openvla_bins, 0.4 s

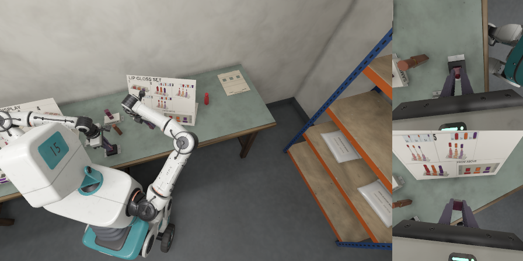R -252 -36 1039, 11 32 94, 94 28 -21, 25. L -518 99 1100, 4 50 86, 28 83 -49, 15. Base. Camera 1836, -4 -50 -86

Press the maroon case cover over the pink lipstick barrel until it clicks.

128 128 128 128 128 128 0 128 127 128 128 127 128 66 128 128 128
